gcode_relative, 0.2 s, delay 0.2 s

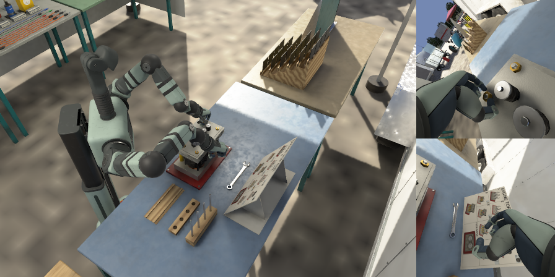R 501 -197 281, -1 1 -100, 99 10 -1, 15, tips 14 20 91, 15 58 92, 6 37 62, -9 33 55. L 501 106 199, 0 -1 -100, -71 -71 0, 12, tips 14 -22 91, 14 -56 92, 5 -37 60, -8 -34 54. Base. Camera 285 -1114 1428, 12 66 -74, 98 -20 -1

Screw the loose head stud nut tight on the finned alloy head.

T1 G91 G1 X0.0 Y0.0 Z0.0 A0.0 B0.0 C0.0 S14.4
T2 G91 G1 X0.3 Y0.9 Z-0.2 A0.0 B0.3 C0.4 S8.5
T2 M100 (thumb) -1.1 -0.4 -0.1
T2 M100 (index) 0.2 2.1 0.1
